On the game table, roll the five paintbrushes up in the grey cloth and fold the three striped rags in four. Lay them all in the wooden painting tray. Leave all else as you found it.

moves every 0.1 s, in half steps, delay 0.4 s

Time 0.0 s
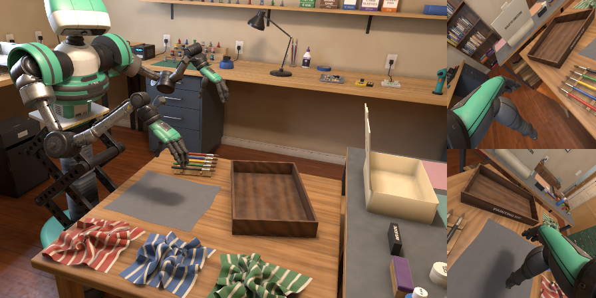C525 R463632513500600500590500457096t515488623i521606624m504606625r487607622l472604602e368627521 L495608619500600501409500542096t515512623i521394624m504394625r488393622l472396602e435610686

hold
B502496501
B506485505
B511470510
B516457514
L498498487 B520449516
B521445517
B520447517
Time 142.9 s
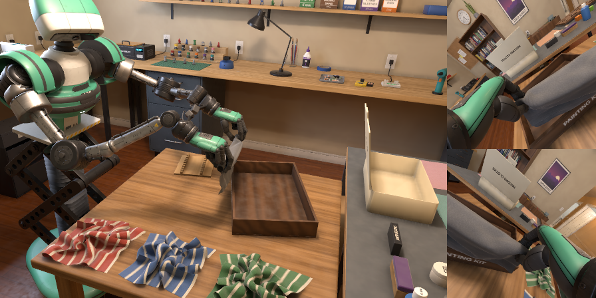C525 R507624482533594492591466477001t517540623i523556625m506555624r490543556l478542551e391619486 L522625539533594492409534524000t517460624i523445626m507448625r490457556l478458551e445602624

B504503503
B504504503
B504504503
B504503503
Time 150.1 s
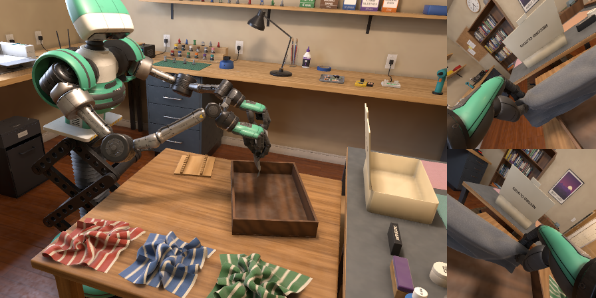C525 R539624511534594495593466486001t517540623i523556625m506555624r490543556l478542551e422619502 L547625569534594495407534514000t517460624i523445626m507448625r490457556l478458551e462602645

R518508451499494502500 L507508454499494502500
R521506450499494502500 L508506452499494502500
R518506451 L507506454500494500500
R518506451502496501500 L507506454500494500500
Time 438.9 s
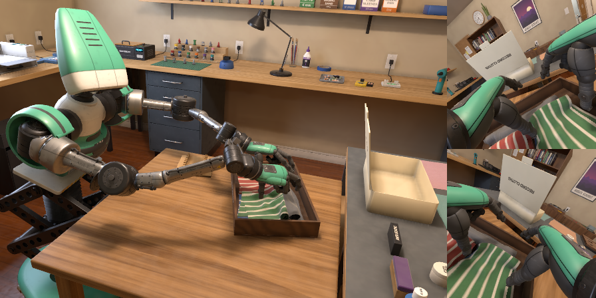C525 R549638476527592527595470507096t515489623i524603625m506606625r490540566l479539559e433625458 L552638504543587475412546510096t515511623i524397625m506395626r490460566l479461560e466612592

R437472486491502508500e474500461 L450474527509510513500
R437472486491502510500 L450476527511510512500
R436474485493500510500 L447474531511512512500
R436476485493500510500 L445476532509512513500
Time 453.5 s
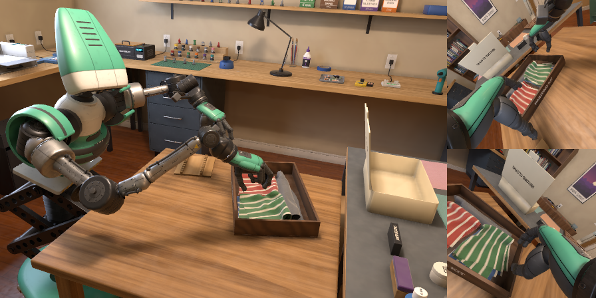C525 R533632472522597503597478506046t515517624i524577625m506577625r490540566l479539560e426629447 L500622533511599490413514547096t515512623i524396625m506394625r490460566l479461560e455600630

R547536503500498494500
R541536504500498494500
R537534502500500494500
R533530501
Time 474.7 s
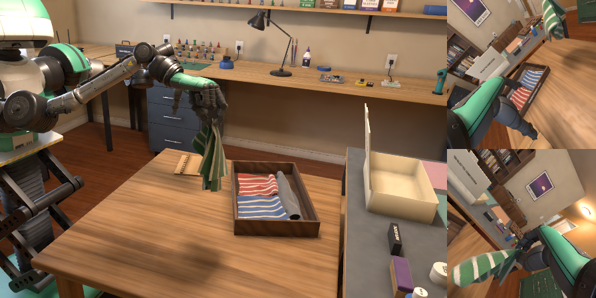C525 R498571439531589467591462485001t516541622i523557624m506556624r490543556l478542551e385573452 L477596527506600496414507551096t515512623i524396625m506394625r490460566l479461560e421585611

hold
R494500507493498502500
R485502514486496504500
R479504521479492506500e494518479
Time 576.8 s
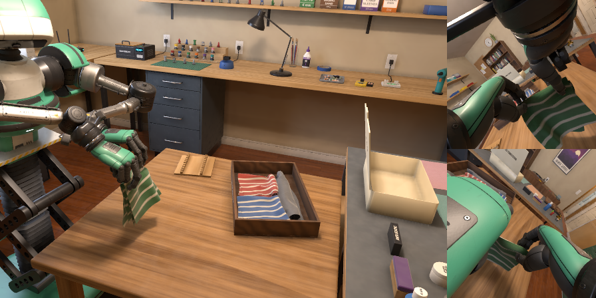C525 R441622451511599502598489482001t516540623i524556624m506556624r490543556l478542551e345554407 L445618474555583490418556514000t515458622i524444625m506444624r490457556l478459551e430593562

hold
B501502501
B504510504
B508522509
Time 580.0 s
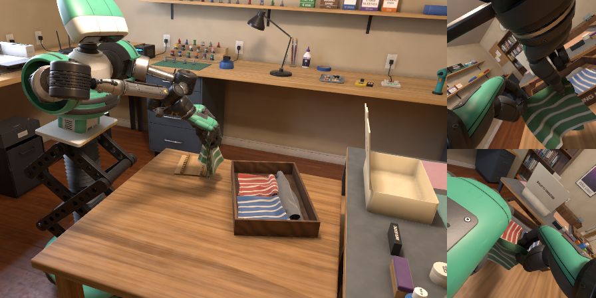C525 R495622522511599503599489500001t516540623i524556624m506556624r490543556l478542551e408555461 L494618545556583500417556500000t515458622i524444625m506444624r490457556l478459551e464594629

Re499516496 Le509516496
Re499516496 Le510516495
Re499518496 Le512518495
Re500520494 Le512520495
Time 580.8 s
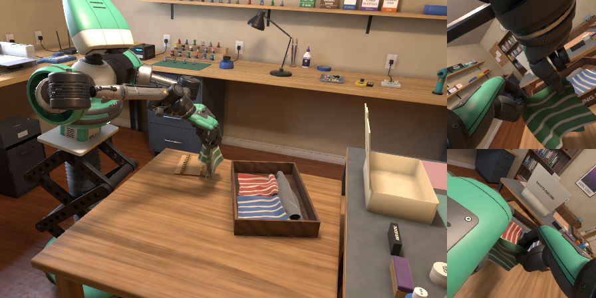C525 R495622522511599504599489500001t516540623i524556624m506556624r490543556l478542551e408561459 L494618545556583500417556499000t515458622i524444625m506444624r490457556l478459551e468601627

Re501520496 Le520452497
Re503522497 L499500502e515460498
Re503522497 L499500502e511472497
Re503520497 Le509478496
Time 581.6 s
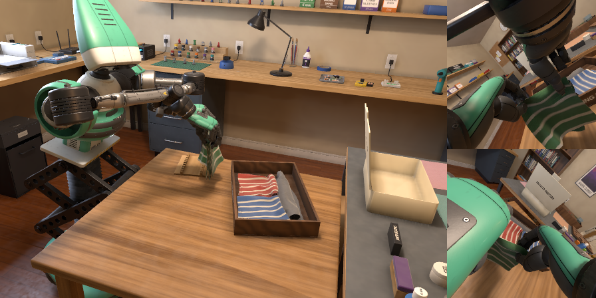C525 R495622522511599504599489500001t516540623i524556624m506556624r490543556l478542551e409570457 L494618545556583500417556499000t515458622i524444625m506444624r490457556l478459551e474594626

hold
Re502512499 Le502496499
R499498502
hold
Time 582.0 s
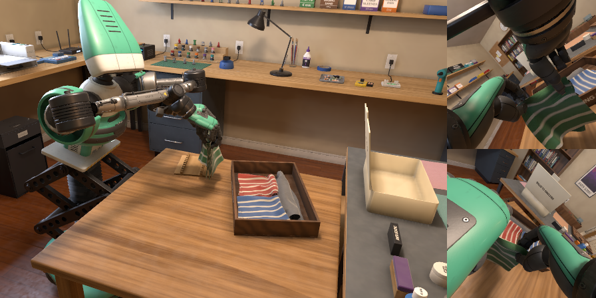C525 R495622522511599504599489500001t516540623i524556624m506556624r490543556l478542551e409574456 L494618545556583500417556499000t515458622i524444625m506444624r490457556l478459551e476591625

Re502506499 Le501498498
R500502500
hold
hold
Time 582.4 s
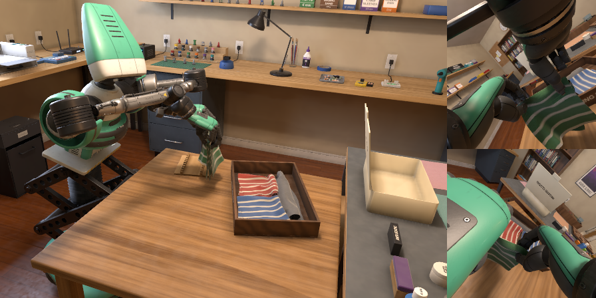C525 R495622522511599504599489500001t516540623i524556624m506556624r490543556l478542551e409576456 L494618545556583500417556499000t515458622i524444625m506444624r490457556l478459551e476591625

hold
hold
hold
hold
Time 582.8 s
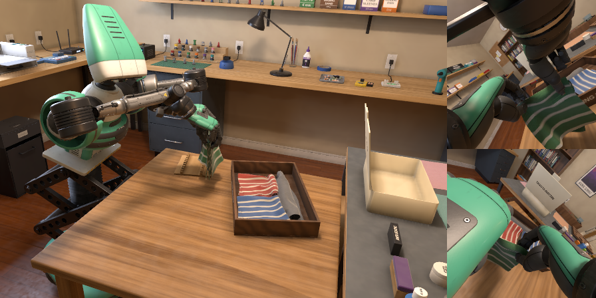C525 R495622522511599503599489500001t516540623i524556624m506556624r490543556l478542551e410577455 L494618545556583500417556500000t515458622i524444625m506444624r490457556l478459551e476591625

hold
hold
hold
hold
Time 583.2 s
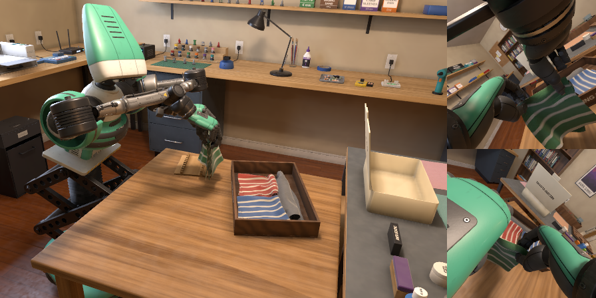C525 R495622522511599503599489500001t516540623i524556624m506556624r490543556l478542551e410577455 L494618545556583500417556499000t515458622i524444625m506444624r490457556l478459551e476591625

hold
hold
hold
hold
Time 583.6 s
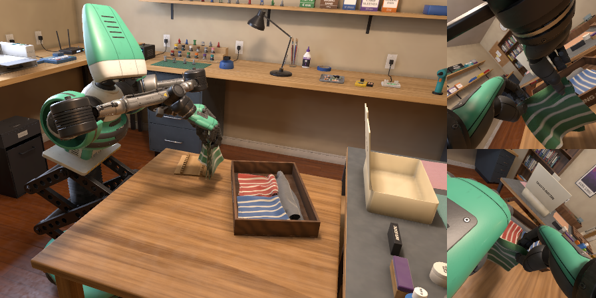C525 R495622522511599503599489500001t516540623i524556624m506556624r490543556l478542551e410577455 L494618545556583500417556499000t515458622i524444625m506444624r490457556l478459551e476591625

hold
R503508497 L505510497e499492498
R509518492 L510522493e497480497
R514524489 L515528490e495476494
R515522490 L517528490e495480494
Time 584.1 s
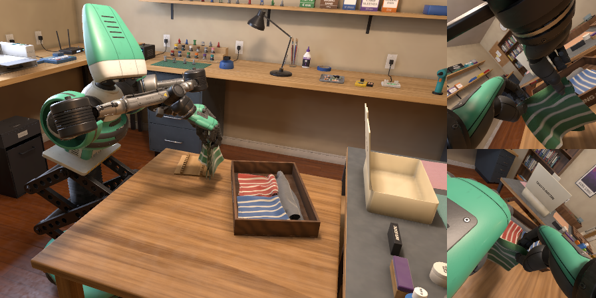C525 R495622522511599503599489500001t516540623i524556624m506556624r490543556l478542551e410577455 L494618545556583500417556499000t515458622i524444625m506444624r490457556l478459551e476591625

R513524491 L517530490e498494491
R515524490 L517530490
R520526489 L519530491
R524524490 L521526492
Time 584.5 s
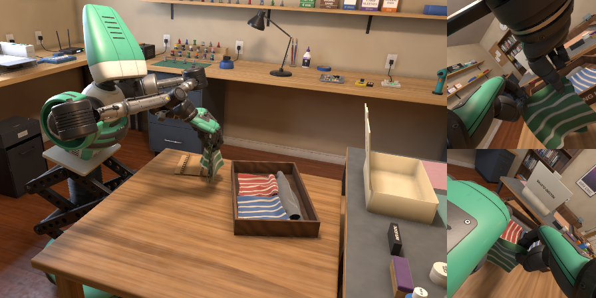C525 R497625521511599503599489500001t516540623i524556624m506556624r490543556l478542551e410578455 L496622544556583500417556500000t515458622i524444625m506444624r490457556l478459551e476587624

R527520493 L527520493
R530516496 L532516497
R532512499e523500515 L534512499
R532510499e521496514 L534510499e500500506
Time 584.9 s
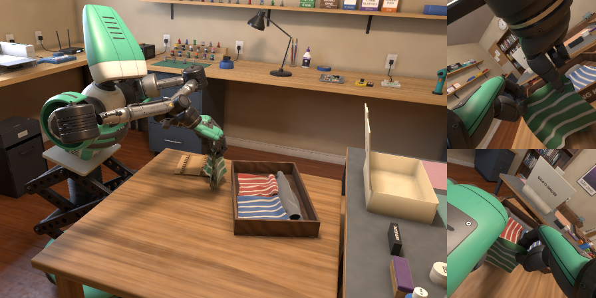C525 R500630519510599503599490500001t516540623i524556624m506556624r490543556l478542551e412581455 L500627542556583500417556500000t515458622i524444625m506444624r490457556l478459551e476588622

R532508499 L535510500
R532508499 L534508497
R532510499 L534510497
R534508499 L535510500
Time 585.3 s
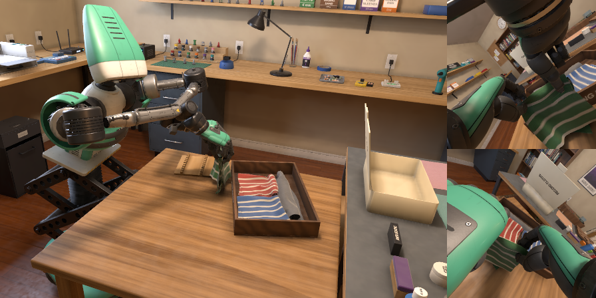C525 R506634518510599504599490500001t516540623i524556624m506556624r490543556l478542551e416582457 L506632541556583500417556499000t515458622i524444625m506444624r490457556l478459551e477590623

R534510499 L535510500
R533510501 L534510499
R534512499 L534512499500500500500
R532514499502500499500 L534514499
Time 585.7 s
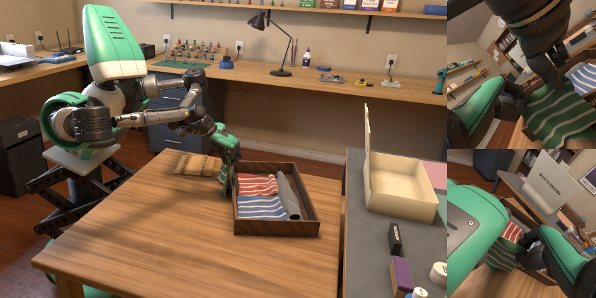C525 R514636518510599503599490500001t516540623i524556624m506556624r490543556l478542551e420583460 L514634540556583500417556500000t515458622i524444625m506444624r490457556l478459551e477591624

R532516499504500499500 L531518501
R530518498504500499500e517508513 L529520500499500502500
R527518500504500499500 L529518500
R527518500504500499500 L531518501
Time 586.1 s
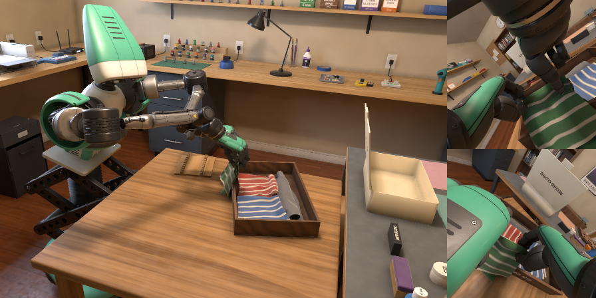C525 R521639518510599504599490500001t516540623i524556624m506556624r490543556l478542551e425584463 L522637540556583500417556500000t515458622i524444625m506444624r490457556l478459551e477593624

R527520500504500499500 L529522500
R530520498505498497500 L530520498499502502500
R530520498507498498500 L529520500498502501500
R527520500509498498500 L529520502496504501500
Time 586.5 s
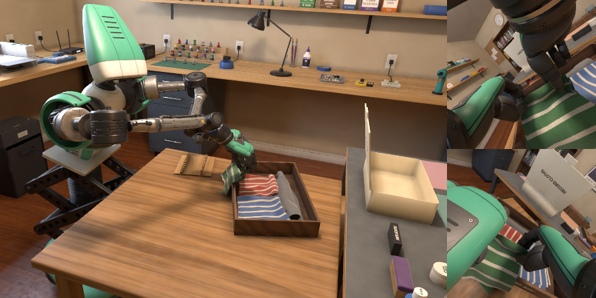C525 R527642518510599507599490500001t516540623i524556624m506556624r490543556l478542551e428586466 L528641540555584500416555500000t515458622i524444625m506444624r490457556l478459551e477596624

R527520500509496496500 L529522502494506500500
R528520498509496496500 L529522502494506500500
R526520497511496497500 L527522502493506502500
R523518498509496496500m499494498 L525520501493506502500
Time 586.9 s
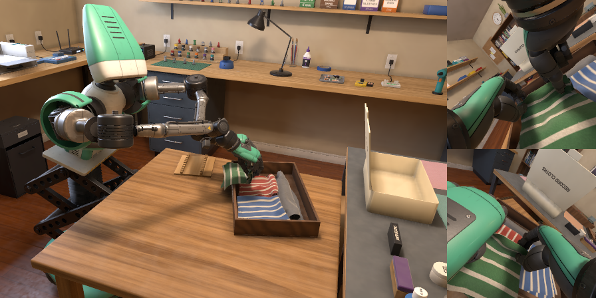C525 R534647517511599511599489501001t516540623i524556624m506556624r490543556l478542551e432591468 L535645540554584499416554500000t515458622i524444625m506444624r490457556l478459551e478599624

R519516499507498496500 L521516500496506501500
R515510500507498498500 L516514501498506501500
R509506498t501514495m500493497 L508506502498504499500
R502502499
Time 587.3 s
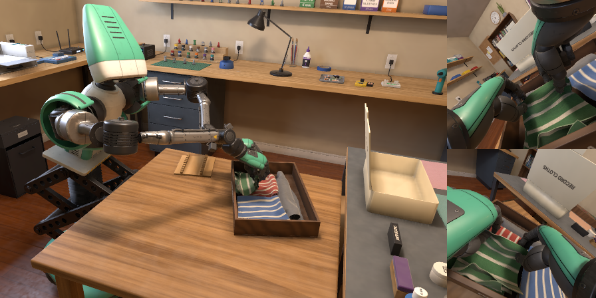C525 R539651517512598518599488503001t516540623i524556624m506556624r490543556l478542551e434596470 L541650541553584494415553501000t515458622i524444625m506444624r490457556l478459551e478602626

hold
Ri498493498
hold
L500500500
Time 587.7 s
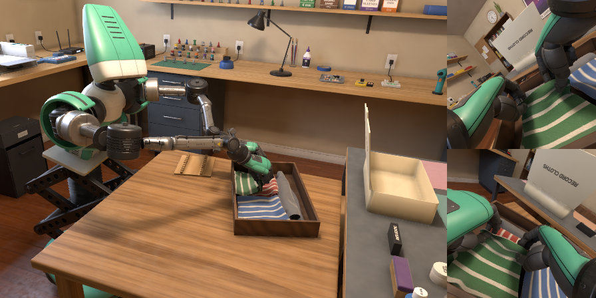C525 R543654517512597523599487504001t516540623i524556624m506555624r490543556l478542551e436600471 L544653541552585490415553503000t515458622i524444625m506444624r490457556l478459551e478604627

Ri499492497 L501500498
Rt501515494 L499500496
Le502494494
Re500492500
hold
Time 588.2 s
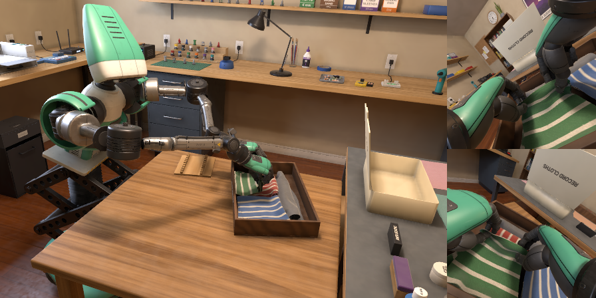C525 R543654517513597523599486504001t516540623i523556625m506555624r490543556l478542551e436600471 L544653541553584489415553503000t515458622i524444625m506444624r490457556l478459551e478604627

hold
hold
hold
R506504500503498497500 L506504502
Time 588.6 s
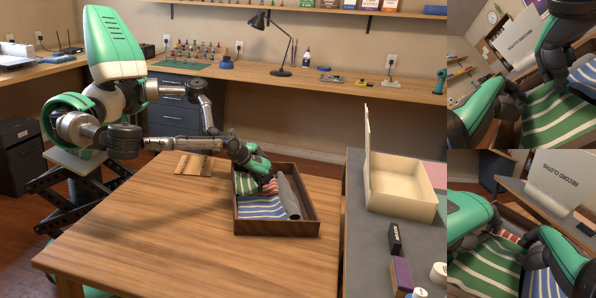C525 R543654517512597523599486504000t516540623i524556625m506555624r490543556l478542551e436599471 L544653540553584490415553503000t515458622i524444625m506444624r490457556l478459551e478603626

R513508500506498495500 L514510502498502501500
R516512501508496494500 L516514501
R516510501508496494500 L516512501498504501500
R515510498508498494500 L517512499498504501500
R515510498508498494500 L516512501498504501500
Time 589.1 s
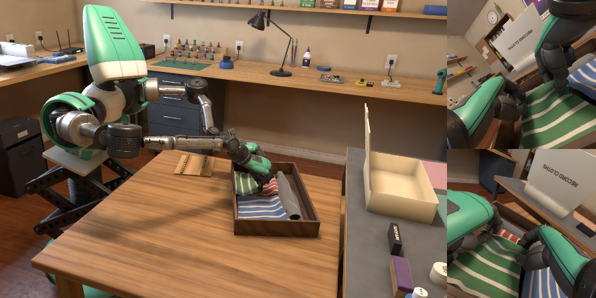C525 R543654517513597523599486504000t516540623i524556625m506555624r490543556l478542551e436599471 L544653540553584489415553503000t515458622i524444625m506444624r490457556l478459551e478603626

R513512498508498494500 L515512500
R513508498506498493500 L512510501498502501500
L508506500
R502500501
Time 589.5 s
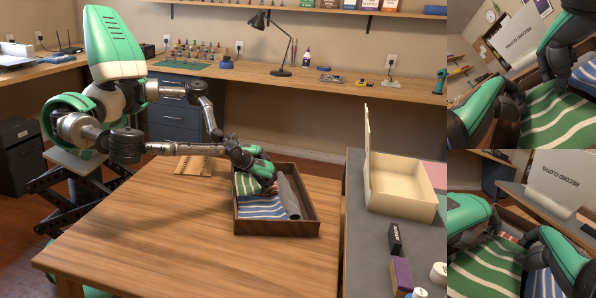C525 R547656518516594529598481505000t516540623i524556625m506555624r490543556l478542551e437604472 L548656540551585487415552504000t515458622i524444625m506444624r490457556l478459551e478605627

hold
hold
R500500500
hold
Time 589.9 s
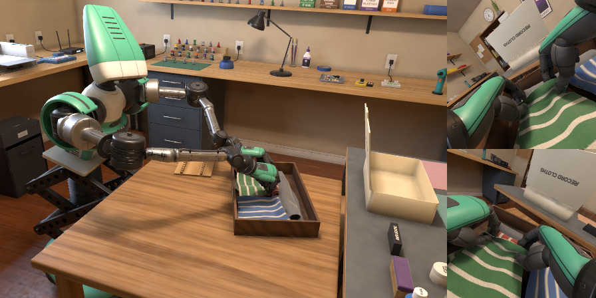C525 R549658517519592533597478506000t516540623i524556625m506555624r490543556l478542551e437607473 L551659540550585485414551505000t515458622i524444625m506444624r490457556l478459551e478607627

R502498501501498498500t501512496i498495498m500495498 L502498501t501491496i499506498m500504498r500500501
R504496499t500498500i499504500m500505500r500499502l500500502 L506494500500502500500t500503500i500496500m500495500r500501502l501501503
R507494498503498497500t499484502i500515501m500516501r500498507l501498503 L508494500t500518502i500485501m500485501r500501505l501502507
R509492496t499478501i500517500m500519500r500498509l501497507 L510492501498502499500t499523502i500482501m500482501r500502505
R509494496503500497500t500481501i500514500m500514501 L510492501
R509494498502498494500i500507500m500506500r500500504 L510492501r500500502l500500502
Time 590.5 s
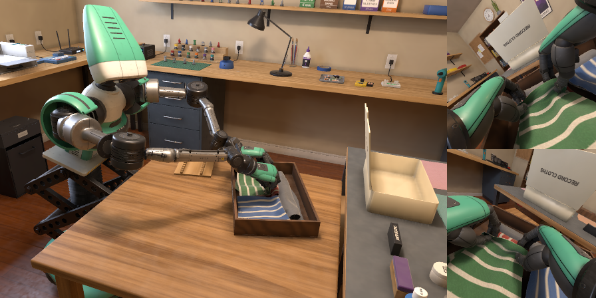C525 R550658517520592533597477506001t516540623i524556625m506556624r490543556l478542551e437608473 L551659540550585485414551505000t516458622i524444625m506444624r490457556l478459551e478607627

R509494498502498494500t500497500l500500502 L508494500t500503500i500498500r500500502l500500502
R509492498501498496500 L509494498498502499500e499492498
R507494498501500496500 L510494501r500500502
R507494498504500495500 L510492501498502499500r500500502
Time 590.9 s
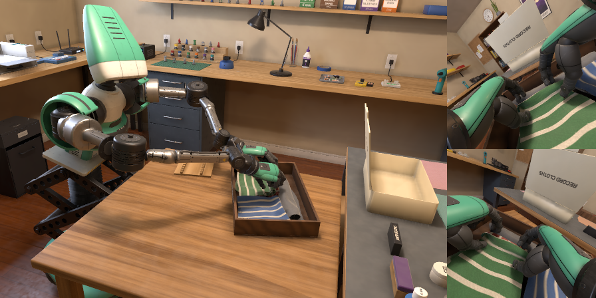C525 R552657517521591535597475507037t515521624i523573625m506574625r490540565l479539557e438609474 L553657540550585483414551505036t515478624i524427626m506427625r490459562l479461558e478607627

R509496498 L508494500
R511494497501498496500 L510492501r500501501
R509492498502498494500 L510492501500502500500r500501501
R507494498 L508494500
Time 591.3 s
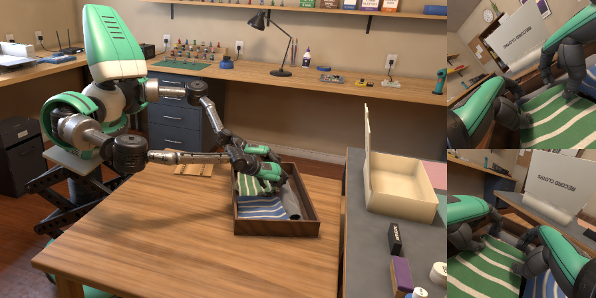C525 R554656516524590536596472508042t515518624i523575626m506575625r490541566l479539559e438610475 L555656540550585482415552506041t515482624i524425626m506425625r490459564l479461560e478605626

R509492496501498496500 L508492500498502499500
R509494498503498497500 L510492501
R507496498503500497500 L508496500
L504498499
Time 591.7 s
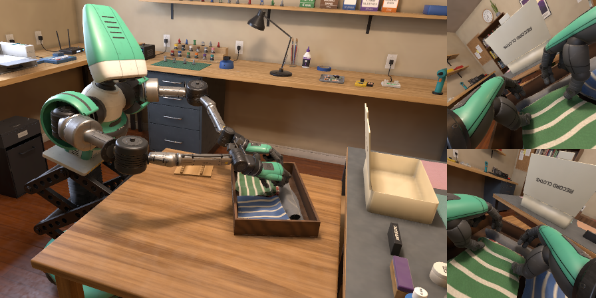C525 R556655516526589538595469508042t515518624i523575626m506575625r490541566l479539559e439612476 L557655540550585481415552507041t515482624i524425626m506425625r490459566l479461560e478605626

hold
hold
hold
hold
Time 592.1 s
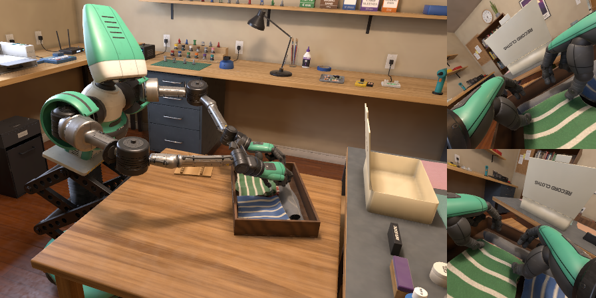C525 R557654516528587540594467508042t515518624i523575626m506575625r490541566l479539559e439614477 L559654540550585480415552507041t515482624i524425626m506425625r490460566l479461560e478605626

R498486501498500499500t500498500i500502500m500503500 L498486499499500502500t500502500i500497500m500497500
R496472501496500501500t500492500i500508500m500508500 L496472501t500508500i500492500m500492500
R494456500495500503500t500487500i500513500m500513500 L494456500501500502500t500513500i500487500m500487500
R490448497494502505500t500483500i500516500m500516500 L491448502503500505500t500517500i500484500m500484500e498466506
R481442494493504504500t500482500i500514500m500517500 L484440504505502506500t500518500i500485500m500483500e497456512
